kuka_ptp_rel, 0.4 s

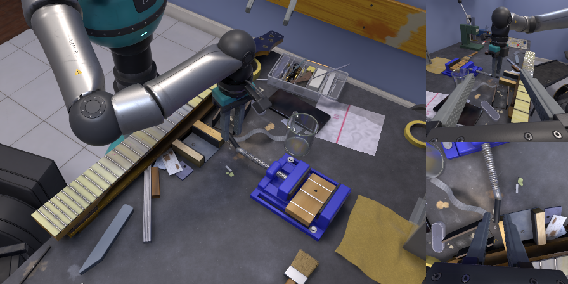R joints 68 33 -76 110 -106 98 95, 365 -65 60, -1 0 -100, -37 -93 0, 22. L joints -13 39 31 124 120 -80 135, 299 173 214, 29 -94 -17, -93 -31 18, 80. Torso joints 156. Camera 664 -551 719, -37 51 -77, 81 58 0

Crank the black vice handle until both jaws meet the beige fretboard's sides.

R: PTP_REL {A1 -1.34, A2 0.00, A3 -0.98, A4 -0.42, A5 -1.63, A6 -1.39, A7 -0.29}
